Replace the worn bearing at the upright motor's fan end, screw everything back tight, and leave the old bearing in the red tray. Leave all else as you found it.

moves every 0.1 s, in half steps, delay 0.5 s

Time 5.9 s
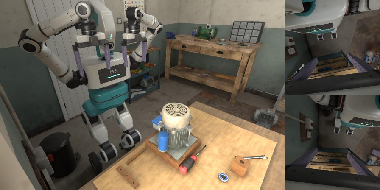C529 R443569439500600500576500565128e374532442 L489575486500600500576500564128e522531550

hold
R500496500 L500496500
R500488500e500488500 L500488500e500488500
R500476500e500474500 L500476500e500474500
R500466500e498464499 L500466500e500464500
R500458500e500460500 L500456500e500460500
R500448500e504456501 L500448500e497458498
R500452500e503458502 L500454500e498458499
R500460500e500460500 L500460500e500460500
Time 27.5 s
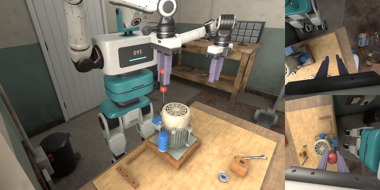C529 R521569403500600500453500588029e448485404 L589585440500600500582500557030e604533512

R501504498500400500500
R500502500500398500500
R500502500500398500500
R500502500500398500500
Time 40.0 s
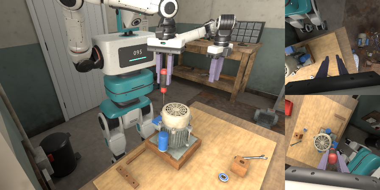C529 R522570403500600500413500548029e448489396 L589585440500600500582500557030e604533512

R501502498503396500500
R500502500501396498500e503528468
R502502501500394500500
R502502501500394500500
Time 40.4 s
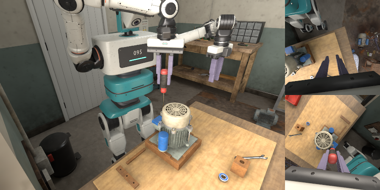C529 R522570403500600499400500508029e449493390 L589585440500600500582500557030e604533512

R500502500500396500500
R500502500500396500500e505528479
R500502500500396500500e502518487
R499502502500396500500
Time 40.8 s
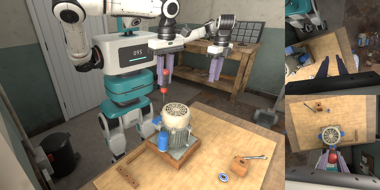C529 R522570403500600500424500435029e450500383 L589585440500600500582500557030e604533512

R499502502500396500500
R500502500500396500500e507526483
R498502499502396501500
R498502499500398500500
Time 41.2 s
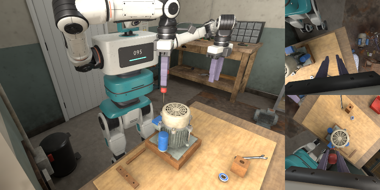C529 R522570403500600500494500400029e451506379 L589585440500600500582500557030e604533512

R498502499500398500500
R498502499500396500500e508524489
R498502499500396500500
R498502499500396500500
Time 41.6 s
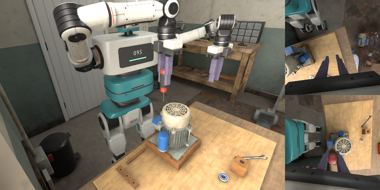C529 R522570404500600500567500426029e453511375 L589585440500600500582500557030e604533512

R498502499500396500500e506518492
R500504500500398500500e500502497
R500502500500398500500e500500500
R500502500500404500500e496496502
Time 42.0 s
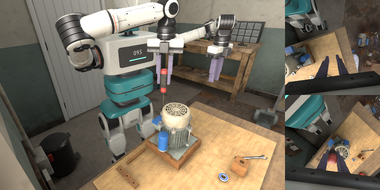C529 R522570404500600500600500496029e455517372 L589585440500600500582500557030e604533512

R500502500500440500500
R500504500500480500500
hold
R500504500500500500500
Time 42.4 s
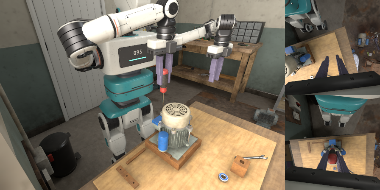C529 R521570403500600500573500568029e456520371 L589585440500600500582500557030e604533512

R500502500
R500496500
R500492500500508500500
R502490501500546500500
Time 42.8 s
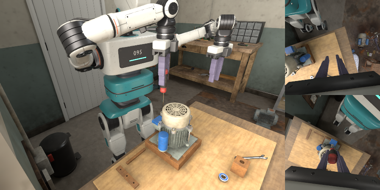C529 R521570403500600500544500590029e456519371 L589585440500600500582500557030e604533512

R502496501500584500500e492472511
R502498501500600500500
R500498503500602500500
R500500503500604500500e489470516
R502500501500604500500
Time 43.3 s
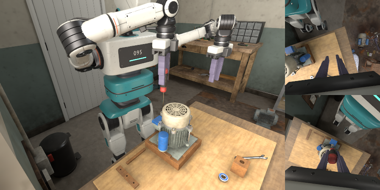C529 R521568403500600500556500583029e455518372 L589585440500600500582500557030e604533512

R503498500500602500500
R503498500501602498500e489470519
R503500500500604497500
R500500500498604499500
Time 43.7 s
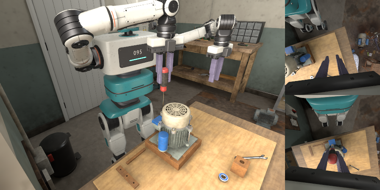C529 R522568404500600500598500519029e453511375 L589585440500600500582500557030e604533512

R500500500500602500500
R501498498500602500500e493468527
R501498498500604500500
R501498498500604500500
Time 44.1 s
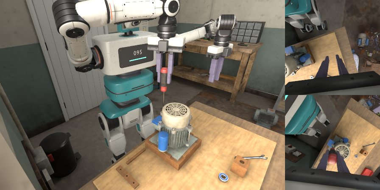C529 R522568404500600500582500443029e451505379 L589585440500600500582500557030e604533512

R501500498500602500500e494470533
R500500497500602500500
R498498499498604499500
R500498500498604499500e496470541
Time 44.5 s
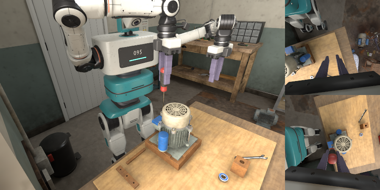C529 R522568403500600500517500401029e449498384 L589585440500600500582500557030e604533512

R498500499500602500500
R498500499500602500500e500484524
R500500497500604500500e500492510
R498500499500604500500e500494507
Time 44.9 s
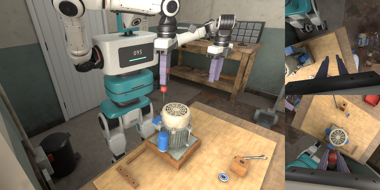C529 R522568403500600500442500419029e448492392 L589585440500600500582500557030e604533512

R498500499500602500500e499500502
R499500502500594500500e500502497
R500506500500560500500
R498510499
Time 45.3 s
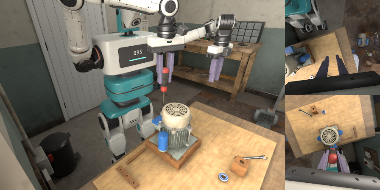C529 R522568403500600500401500485029e448488398 L589585440500600500582500557030e604533512

R499508502
R500504500500492500500
R502502501500456500500
R503502500500416500500
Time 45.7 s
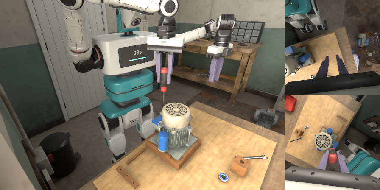C529 R522569403500600500412500547029e448488398 L589585440500600500582500557030e604533512

R503502500502398501500
R501502498503396500500
R500502500501396498500
R500502500501396498500
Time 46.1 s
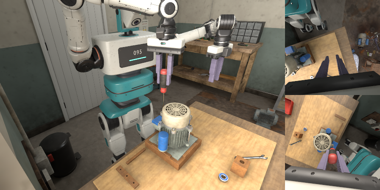C529 R522570403500600499407500536029e448489396 L589585440500600500582500557030e604533512

R502502501500394500500e506530470
R502502501502394501500
R500502500500394500500
R499502502500396500500
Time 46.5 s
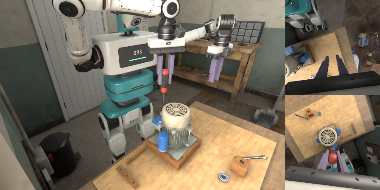C529 R522570403500600500408500460029e449496387 L589585440500600500582500557030e604533512

R500502500500396500500e505524482
R500502500502394501500e504516488
R498502499500394500500
R497504500500396500500
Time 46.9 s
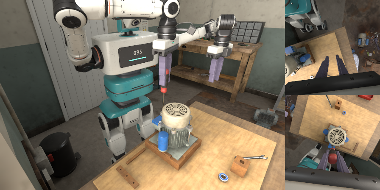C529 R522570403500600500465500406029e451503381 L589585440500600500582500557030e604533512

R498504499500396500500
R498502499500394500500e509528484
R498504499500394500500
R498504499500394500500
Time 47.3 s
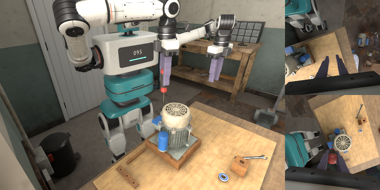C529 R522569404500600500542500409029e452507377 L589585440500600500582500557030e604533512

R498504499500396500500e509528487
R498504499500396500500
R500504497500396500500
R501504498500394500500e501506498
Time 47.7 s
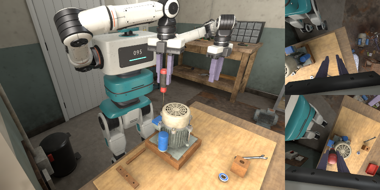C529 R522569404500600500594500466029e454514373 L589585440500600500582500557030e604533512

R501504498500394500500
R501504498500404500500e494494501
R501504498500440500500
hold
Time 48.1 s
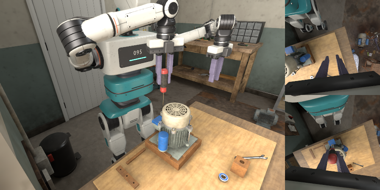C529 R521569404500600500590500543029e456520371 L589585440500600500582500557030e604533512

R500504500
hold
R500502500500498500500
R500496500
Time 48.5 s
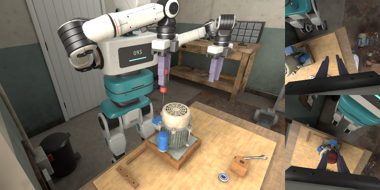C529 R521569403499600500546500589029e456519371 L589585440500600500582500557030e604533512

R500492500500506500500
R500490500500544500500e490478508
R502496501498584499500e486470512
R500498503498600499500
R500500503501602498500
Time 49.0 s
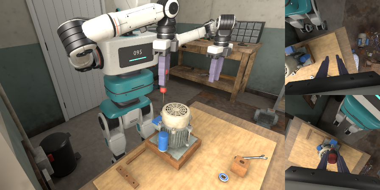C529 R521569403499600500544500590029e456519371 L589585440500600500582500557030e604533512

R502500501501604498500e488470514
R501498498500604500500
R502498501500602500500
R502500501501602498500e491472520
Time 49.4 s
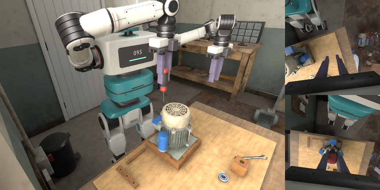C529 R521568404500600499583500556029e454514374 L589585440500600500582500557030e604533512

R503500500500604500500
R501498498500604500500
R501498498500604500500e490468525
R501500498500604500500
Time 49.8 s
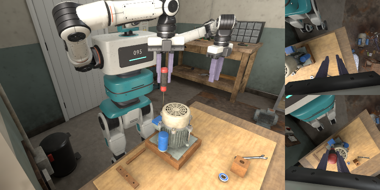C529 R522568404500600500598500480029e452508377 L589585440500600500582500557030e604533512

R501500498498602499500
R501500498498602499500e493470531
R501498498500602500500
R501498498500604500500
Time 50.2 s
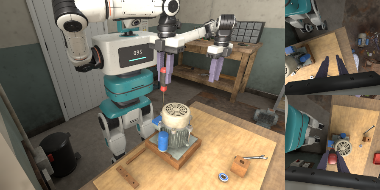C529 R522568404500600500554500416029e450501382 L589585440500600500582500557030e604533512

R498500499500604500500e495470538
R498500499500602500500
R498498499498602499500
R498498499498604499500e497484525
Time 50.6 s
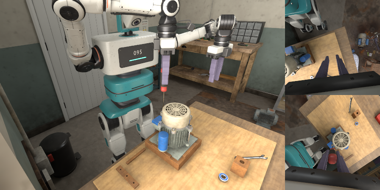C529 R522568403500600500478500402029e449495389 L589585440500600500582500557030e604533512

R498500499500604500500e498496506
R498502499502602501500e501502496
R498500499500602500500e501502496
R500500500500596500500e498502496
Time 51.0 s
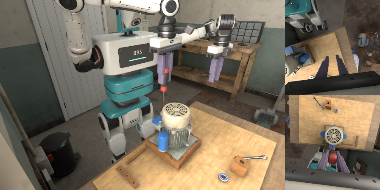C529 R522568403500600500415500447029e448488397 L589585440500600500582500557030e604533512

R499506502500560500500e500506490
R500510500
R498508499
R500504500500492500500
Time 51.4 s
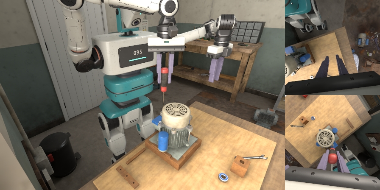C529 R522568403500600500403500524029e448488398 L589585440500600500582500557030e604533512

R502502501500456500500
R503502500500416500500
R501502498501400498500
R501502498501396498500
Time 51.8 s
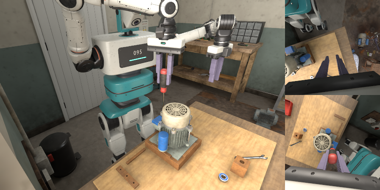C529 R522569403500600500412500548029e448489396 L589585440500600500582500557030e604533512

R502502501500394500500
R502502501500394500500
R502502501500396500500
R500502500500396500500e507530473
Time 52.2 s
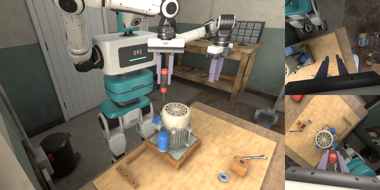C529 R522569403500600500400500499029e448493390 L589585440500600500582500557030e604533512

R500502500500396500500
R500502500500396500500e507524480
R500502500500396500500e505518486
R500502500500396500500
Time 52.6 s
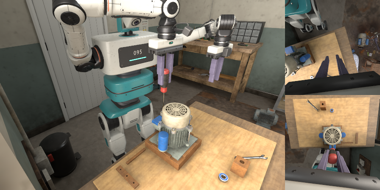C529 R522569403500600499431500427029e450501382 L589585440500600500582500557030e604533512

R499502502500396500500
R499504502500396500500e509528484
R500504500500396500500
R500504500500398500500
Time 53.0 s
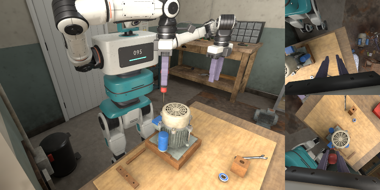C529 R522569403500600500504500400029e451506378 L589585440500600500582500557030e604533512

R498504499500398500500
R498504499500396500500e508524489
R498504499500396500500
R498504499500396500500
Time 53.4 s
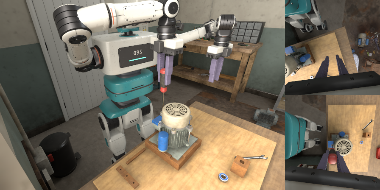C529 R522569404500600500574500433029e453512375 L589585440500600500582500557030e604533512

R500504500500396500500e502506497
R500504500500396500500
R500504500498396499500e498502499
R501504498500404500500e497496500
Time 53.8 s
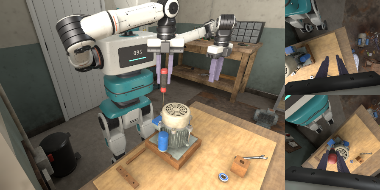C529 R522569404500600500600500506029e455518372 L589585440500600500582500557030e604533512

R501504498500442500500
R500504500500480500500
hold
hold
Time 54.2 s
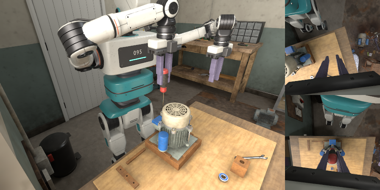C529 R521569404500600500566500575029e456520371 L589585440500600500582500557030e604533512

R500496500
R500492500500508500500
R502492501500544500500
R500496503500584500500
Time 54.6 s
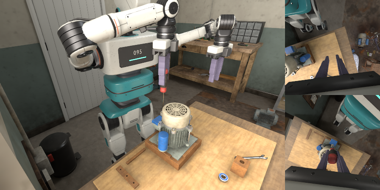C529 R521569403500600500544500590029e456519371 L589585440500600500582500557030e604533512

R500498503498602499500e485468514
R502498501500604500500
R502498501501602498500
R502500501501602498500e487470515
R500500500500604500500
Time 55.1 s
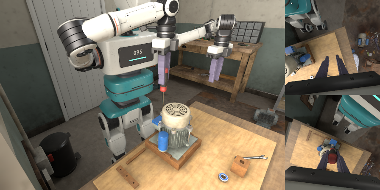C529 R521568403499600500563500577029e455517372 L589585440500600500582500557030e604533512

R503498500500604500500
R503500500500602500500
R501500498500602500500e491468523
R501498498500604500500
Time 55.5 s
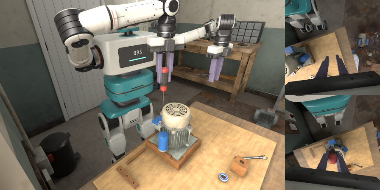C529 R522568404500600500600500509029e452510375 L589585440500600500582500557030e604533512

R503498500498604499500
R501500498498602499500
R501500498500602500500e491468530
R500498500501604498500
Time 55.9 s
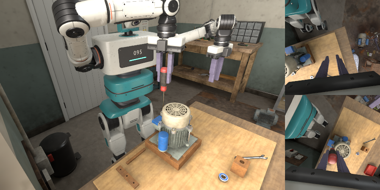C529 R522568404500600500576500436029e451504380 L589585440500600500582500557030e604533512

R501498498500604500500
R500500497500602500500
R500500497500602500500e496470541
R498500499500602500500
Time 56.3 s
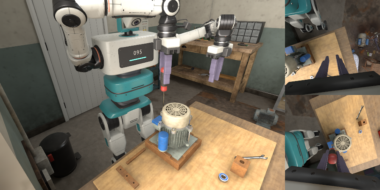C529 R522568403500600500508500400029e449497386 L589585440500600500582500557030e604533512

R498498499500604500500e498480530
R498498499500604500500e499488516
R498500499500602500500e499494509
R497500500499602502500e500498503
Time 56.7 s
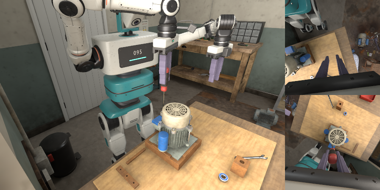C529 R522568403500600500434500425029e448491393 L589585440500600500582500557030e604533512

R497500500499596502500e500504493
R500506500500560500500
R500512500
R499508502
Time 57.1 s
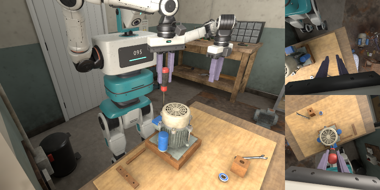C529 R522568403500600500400500495029e448488398 L589585440500600500582500557030e604533512

R500504500500492500500
R501502498500456500500
R503502500500416500500
R503502500500400500500
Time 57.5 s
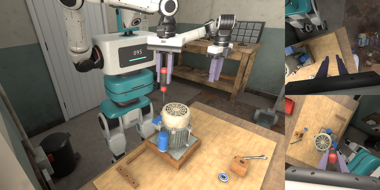C529 R522569403500600500412500548029e448488397 L589585440500600500582500557030e604533512

R501502498503396500500
R501502498503394500500
R502502501500394500500
R502502501500396500500
